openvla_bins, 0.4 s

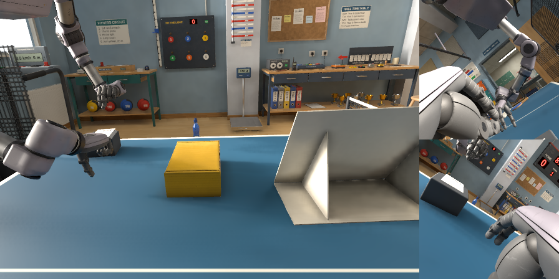R -346 68 780, 9 74 67, 19 -67 72, 80, tips 15 -1 124, 25 94 126, 5 94 125, -11 40 66, -27 38 59. L -468 -151 1091, 10 85 -52, -3 53 85, 0, tips 15 -40 124, 21 -57 126, 5 -55 125, -11 -40 62, -27 -38 55. Base. Camera 401, -4 -94 -35

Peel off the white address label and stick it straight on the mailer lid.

128 128 128 128 128 128 212 128 128 128 128 128 128 128 128 128 128 128 128 128 128 128 125 129 163 128 128 128 123 128 140 128 129 117 127 128 115 128 128 128 131 128 128 130 128 128 128
